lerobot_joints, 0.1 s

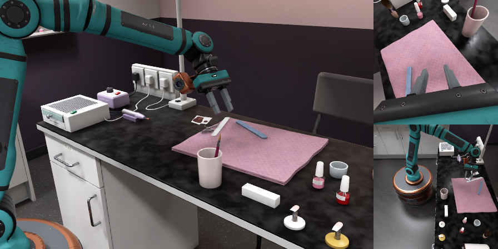R joints -24 13 98 -41 70 -80, 781 164 125, 30 -55 -78, -88 -48 0, 39. Camera 635 -939 529, 2 93 -38, 100 -4 -5
{"j1.pos": -23.6, "j2.pos": 13.4, "j3.pos": 97.6, "j4.pos": -41.2, "j5.pos": 70.4, "j6.pos": -79.9, "grip.pos": 36}

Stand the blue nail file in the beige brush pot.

{"j1.pos": -26.8, "j2.pos": 19.1, "j3.pos": 90.1, "j4.pos": -37.2, "j5.pos": 75.1, "j6.pos": -77.0, "grip.pos": 39}
